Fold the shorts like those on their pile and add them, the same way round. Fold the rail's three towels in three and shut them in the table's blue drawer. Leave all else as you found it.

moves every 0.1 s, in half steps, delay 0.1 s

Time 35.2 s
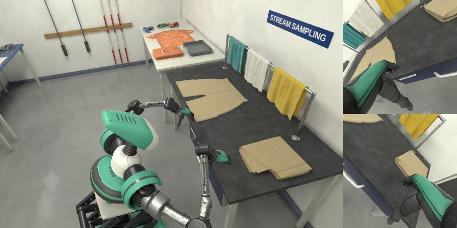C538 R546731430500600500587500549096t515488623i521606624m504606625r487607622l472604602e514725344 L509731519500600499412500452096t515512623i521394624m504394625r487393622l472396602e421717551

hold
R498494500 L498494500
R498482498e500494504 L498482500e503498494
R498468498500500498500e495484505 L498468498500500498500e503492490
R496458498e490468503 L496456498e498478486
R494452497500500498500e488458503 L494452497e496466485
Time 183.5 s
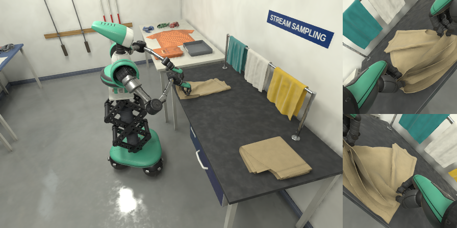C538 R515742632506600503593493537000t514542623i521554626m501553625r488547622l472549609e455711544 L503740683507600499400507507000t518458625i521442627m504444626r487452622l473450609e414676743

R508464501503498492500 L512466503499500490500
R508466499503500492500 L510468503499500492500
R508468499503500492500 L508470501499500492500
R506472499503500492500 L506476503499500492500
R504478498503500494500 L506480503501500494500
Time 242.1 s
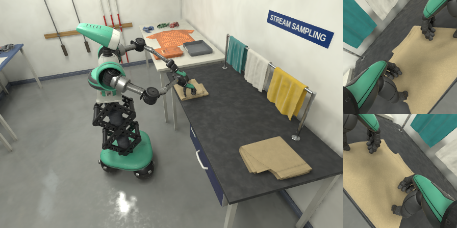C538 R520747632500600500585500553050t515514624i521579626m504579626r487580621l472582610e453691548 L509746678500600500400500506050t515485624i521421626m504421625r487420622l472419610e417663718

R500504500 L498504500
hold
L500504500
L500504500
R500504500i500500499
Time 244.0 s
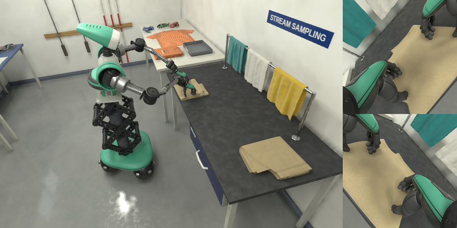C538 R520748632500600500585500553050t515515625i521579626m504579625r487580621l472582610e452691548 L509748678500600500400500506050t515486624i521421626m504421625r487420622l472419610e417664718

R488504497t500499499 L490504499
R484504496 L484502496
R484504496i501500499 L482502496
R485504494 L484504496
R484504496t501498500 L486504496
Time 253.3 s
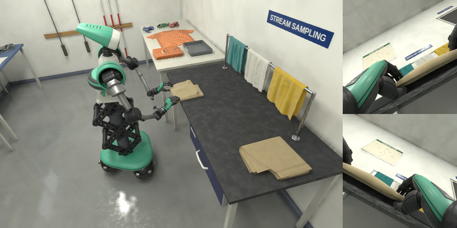C538 R495753622585517549515401508020t515526624i521561626m504560626r487564622l472590609e418721535 L483752671598517497483599501020t515473625i521437625m504439626r487441622l472440609e394707717

Rt500504500i500494500m500493499r500494500 Lt500494500i500506500m500506500r500506500l500505500
Rt500504500i500494500m500493499r500494500 Lt500494500i500506500m500506500r500506500l500505500
Rt500504500i500493500m500492499r500494499 Lt500494499i500507499m500507499r500506500l500505500
Rt500505500i500493499m500497498r500493499 Lt500493499i500508499m500508498r500506499l500505500
Rt500506500i500491498m500498498r500493499 L502500500t500494499i500508499m500508498
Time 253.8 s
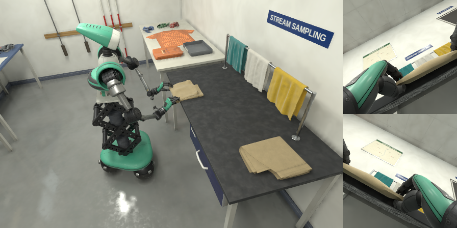C538 R494753622586517549515401508012t515529625i521555627m504556628r487556622l472590609e418721535 L483752671599517497483599501009t515468625i521443626m504445627r487450622l472448609e394707717

Rt500507500r500494500 Lt500497499m500503498
Rt500510497i499492497m500494498r501493499 Lt501481494i499512495m501508496
Rt502526490i498483493m501489496l501499500 Lt503465485i498520491m501513493
Rt505539480i497475488m501485493r502492496 Lt505455476i498525487m501516492
Rt505541478i498472486m501484492r502492496l501498501
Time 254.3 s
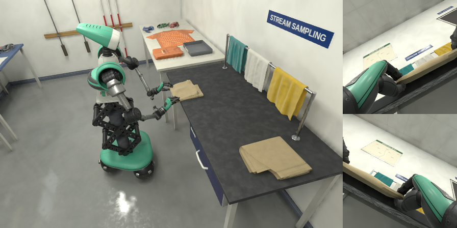C538 R494752622586516549514401508006t515534624i520554627m504555626r487552623l472589609e418721535 L483751671599516497484599501004t516464624i523445627m503446627r487452622l472451609e394707717

Rt505539479i498471486l500497501 Lt504460477
hold
Rl500499500
L500504498500500502500
Li498527487
Rl500499500
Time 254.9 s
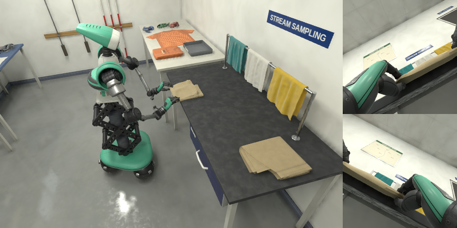C538 R494752622586516549514401508004t516535624i521554627m501554626r488551622l472587610e418721535 L483752671599516497484599501003t518463624i521444627m509445627r487452622l472451609e394707717

R504504500497500506500 L502498500500500504500
R504492500495500509500m504485493 L504486500499500508500
R504480500495500511500 L506474501501500512500
R506470501494500513500t505540479 L506466501500500514500
R506462503492500513500i496471485 L506460501500500514500
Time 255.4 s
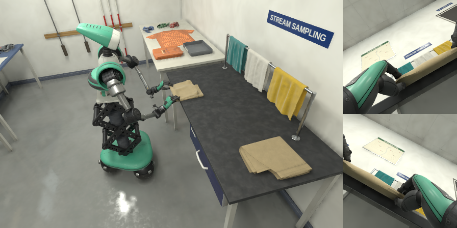C538 R495749622585522548519402511003t516535624i522554627m501552626r488548621l472585610e418719532 L483748671597523497477597501003t518462624i521444627m509445627r487452622l472451609e393704720

R504456502492500515500m504487493r500496498 L504456500500500514500
R506452503492500515500t504541478 L506452501500500516500
R510450501492500517500 L508450503500500518500e490456533
R512448501490498517500r501496498 L512446503500500518500e492454531
R514446504490498517500 L514446504500500518500
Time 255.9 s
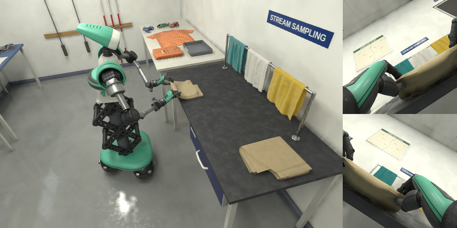C538 R497738622580538546533408519003t517534624i522553627m501551626r487547621l472585610e417714524 L485737671593537497463593501003t518463624i521444627m509446627r487452622l472451609e390695729

R515444506490500517500 L518446504502500520500t503460478
R519442506490500517500 L521442507502500520500
R523442507490500519500 L523440507499500522500
R526442505490500519500e537466492 L525440507499500522500
R527440507490500519500 L528440505501500522500
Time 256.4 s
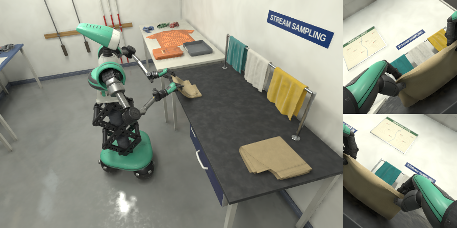C538 R502724624572554542547416527003t517534624i522553627m501551626r488547621l472585610e420709519 L490723673584554497446584501003t518463624i521445627m509446627r487452622l472451609e387685735

R528440505487500521500 L529440508501500522500e507452511
R527442507487500521500 L529438508499500522500e511448509
R527442507489500521500 L527438507499500522500t503460477
R525440507489500521500 L526440505501500524500
R523438507487500521500 L526438505501500524500
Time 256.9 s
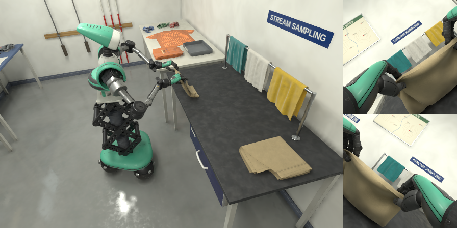C538 R509710626561570536561429535003t517534625i522553626m502550626r488547621l472585610e432698519 L497709674572570497430572502003t518463624i521445626m509446627r487453622l472451609e389673738

R522440505487500521500 L524438505501500522500
R521442507490500519500 L523440507499498522500
R519444506490500519500e538454521 L521442507499500522500e517444492
R519444506490500519500e536454522 L520444504500500520500e517444490
R518444504490502517500e531458524 L518446504502500520500
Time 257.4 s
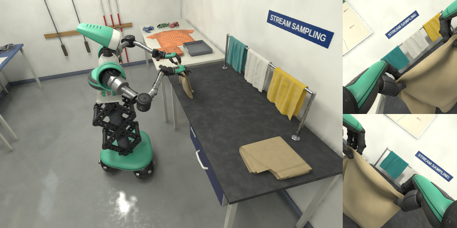C538 R515695627548583528572444542003t517533625i522553626m502550625r488547621l472585610e443686523 L503694676556583498417556503003t518463624i521445626m509446627r487453621l472451609e393660737

R516448504492500517500m503488494 L518448504502500520500
R516452504492500515500 L516450504500500518500
R516454504492500513500 L514454504500498516500
R514456504492500513500t502543477 L514456504500498514500
R511458505492500513500 L514460502500500514500
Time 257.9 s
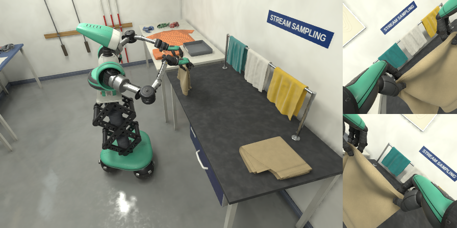C538 R519683628536591521578458545003t519533625i522552626m508550625r488545620l472585610e451677530 L507682677542591499409542503002t518463624i521445626m509446627r487453621l472451609e397648733

R510464503493500511500 L512464503501500512500
R508470503495500509500 L510468503501500510500
R506478501497500506500 L506476503501500508500
R502488500 L502488500
hold
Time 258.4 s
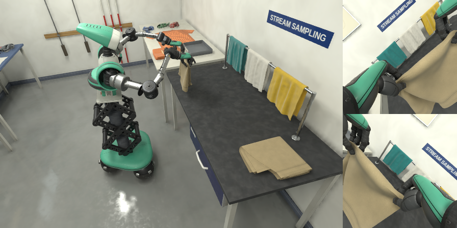C538 R521676629529594517582467547003t519533625i522552626m508550626r488545620l472585610e455671536 L510675677533594499406533503002t518463624i521445626m509446627r487453621l472451609e401643730

hold
hold
hold
hold
hold
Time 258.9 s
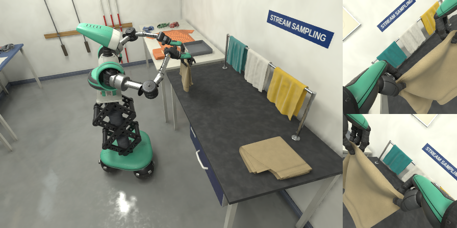C538 R521676629529594517582467547003t519533625i522552626m508550626r488545620l472585610e455671536 L510674677533594499406533503002t518463624i521445626m509446627r487453621l472451609e401643730

hold
hold
hold
hold
hold
